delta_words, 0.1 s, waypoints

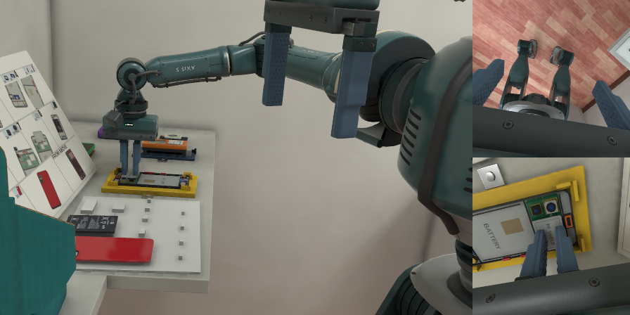R -202 388 1042, 0 100 0, -100 0 -2, 12. L 73 99 468, 0 100 0, -45 0 90, 110. Camera 421, 2 31 95, 100 -8 0

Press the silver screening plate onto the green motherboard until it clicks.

R right 1 down 9 tipaway 0 L right 0 tipaway 0
